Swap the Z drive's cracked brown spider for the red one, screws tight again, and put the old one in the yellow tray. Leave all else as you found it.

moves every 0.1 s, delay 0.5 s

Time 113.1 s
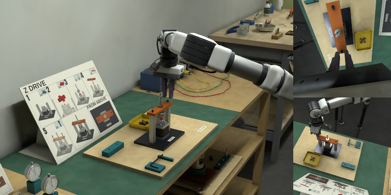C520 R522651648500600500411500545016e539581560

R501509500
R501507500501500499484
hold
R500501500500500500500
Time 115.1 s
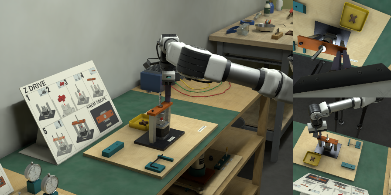C520 R522655648500600500523500597007e536591559

R499501500500559501500
R499500500500559501500
R499500500500560501500
R499500500500560501500
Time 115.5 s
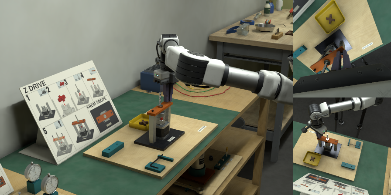C520 R522655648500600500594500534007e535595558

R499500500500559501500
R499500500500559501500
R499500500500559501500
R499500500500559501500
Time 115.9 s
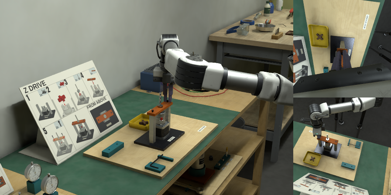C520 R522655648500600500591500460007e534598558

R499500500500560501500
R499500500500560501500
R499500500500559501500
R499500500500555501510
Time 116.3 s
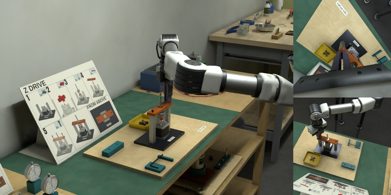C520 R522655648500600500527500404007e534601558

R499500500500535501509e499507501
R499500500500513501500
hold
R500500500500496500500
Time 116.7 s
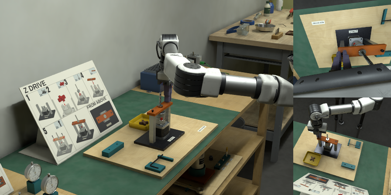C520 R522655648501600500443500418007e533603558

R500499500500475500500
R500499500500452500500
R500500500500442499500
R500500500501440499500
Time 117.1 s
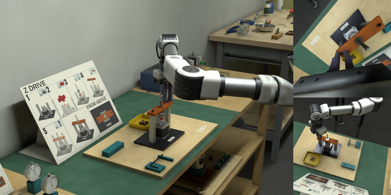C520 R522655648500600500414500448017e533605559

R500500500501439500500
R501500500500439499500
R501500500500439499500
R500500500500439499500
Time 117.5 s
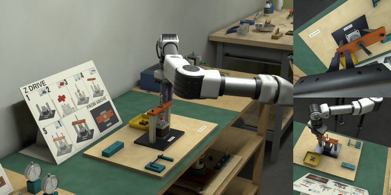C520 R522655648500600499447499415016e533604558

R500500500500439499500
R500500500500440499500
R500500500500440500500
R500500500500439500500
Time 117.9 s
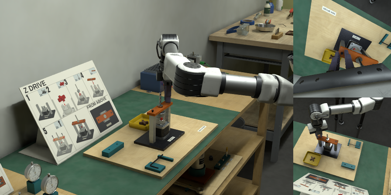C520 R522655648500600500533500406016e534601558

R500500500500439500500
R500500500500439499500
R500500501501439499500
R500500500500440500500
